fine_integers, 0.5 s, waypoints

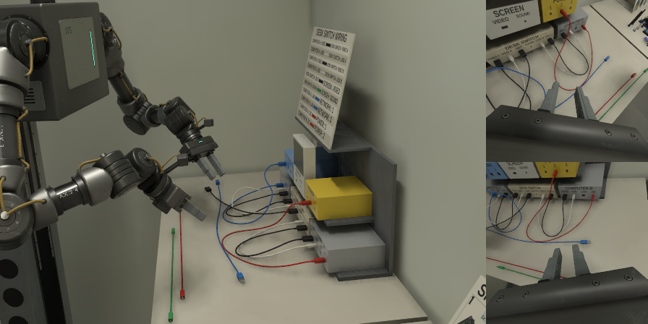R 444 -156 983, 58 40 -71, 57 -82 0, 22. L 443 154 983, 58 -41 -71, -57 -82 0, 31. Base. Camera 698 -1356 1486, -11 95 -29, 99 10 -5
44376,-15591,98290,-25851,-8076,-10707,2181,44291,15417,98307,25818,-8128,10654,3077,0,0,0

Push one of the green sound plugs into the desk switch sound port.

44329,-15525,98297,-25815,-8134,-10715,2181,44285,15456,98311,25817,-8115,10651,3077,1369,33,535
